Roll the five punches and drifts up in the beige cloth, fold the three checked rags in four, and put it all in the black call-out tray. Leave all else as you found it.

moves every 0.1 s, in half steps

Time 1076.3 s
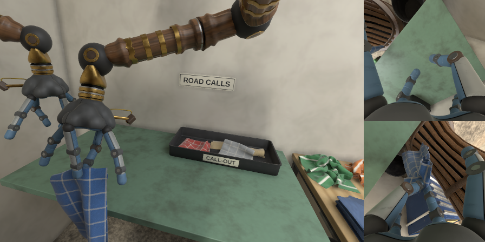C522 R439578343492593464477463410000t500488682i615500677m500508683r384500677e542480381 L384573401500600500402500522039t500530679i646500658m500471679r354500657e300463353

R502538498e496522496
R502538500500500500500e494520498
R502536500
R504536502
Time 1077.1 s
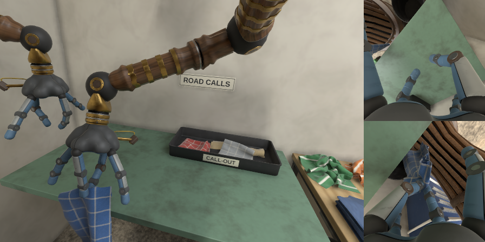C522 R439596345491593463477462410000t500488682i615500677m500508683r384500677e541490379 L384573401500600500402500522039t500530679i646500658m500471679r354500657e300463353

R503534510e494514498
R505534512e494514498
R507534514502500500500
R507530518504500500500
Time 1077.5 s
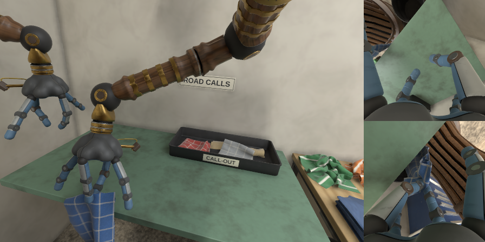C522 R440604348491593464477463410000t500488682i615500677m500508683r384500677e540493379 L384573401500600500402500522039t500530679i646500658m500471679r354500657e300463353

R507528520504500500500
R509526525504500500500
R509522527
R510518531504500498500
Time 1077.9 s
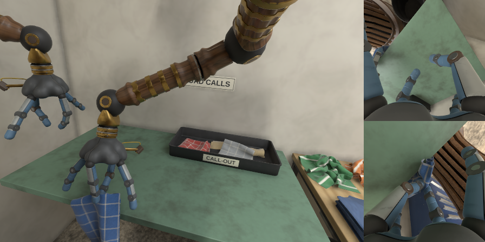C522 R442610354491593466477464409000t500488682i615500677m500508683r384500677e541496378 L384573401500600500402500522039t500530679i646500658m500471679r354500657e300463353

R510514533e494498502
R510508533504500500500e496494502
R510506535504500500500
R512504535504500500500
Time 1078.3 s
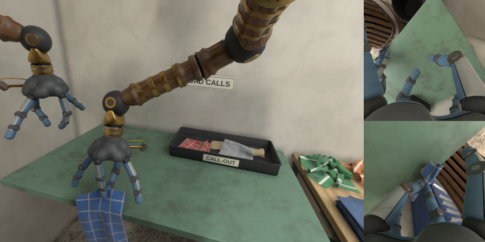C522 R444612363492594468477467409000t500488682i615500677m500508683r384500677e540495378 L384573401500600500402500522039t500530679i646500658m500471679r354500657e300463353

R512504537
R510502537504500498500
R510502535
R509500527e496494504
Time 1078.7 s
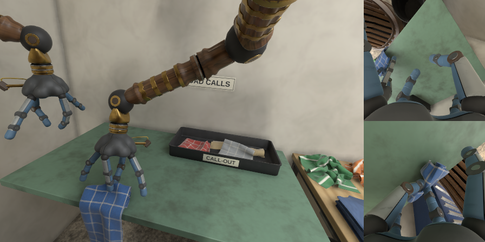C522 R446613371493595469477468408000t500488682i615500677m500508683r384500677e541495377 L384573401500600500402500522039t500530679i646500658m500471679r354500657e300463353

R507498516502500500500
R504498506
R502498500
hold
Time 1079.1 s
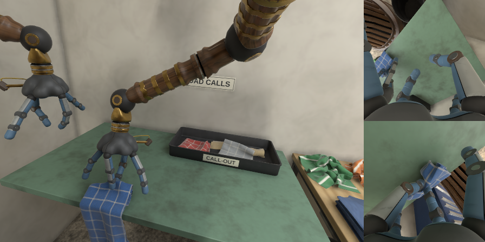C522 R446613373493595470477469408000t500488682i615500677m500508683r384500677e541494378 L384573401500600500402500522039t500530679i646500658m500471679r354500657e300463353

hold
hold
hold
hold
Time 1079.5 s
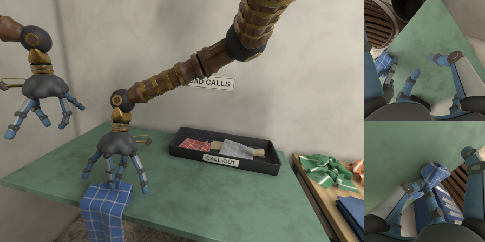C522 R446613373493595470477469408000t500488682i615500677m500508683r384500677e541494378 L384573401500600500402500522039t500530679i646500658m500471679r354500657e300463353

hold
hold
hold
hold
